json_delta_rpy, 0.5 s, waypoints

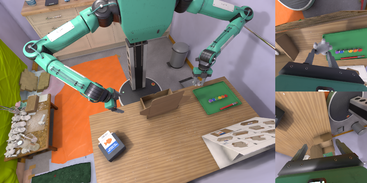R 476 -269 184, 0 49 -87, -99 14 8, 100. L 467 288 123, 27 -9 -96, 35 94 1, 43. Base. Camera 874 -264 896, -52 14 -84, 30 95 -3

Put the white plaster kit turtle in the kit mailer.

{"right": {"position": {"x": -0.1, "y": 0.1, "z": 0.0}}, "left": {"position": {"x": -8.7, "y": -194.4, "z": 2.9}, "rotation": {"roll": -0.4, "pitch": 0.2, "yaw": 19.4}, "grip": 0.34}}
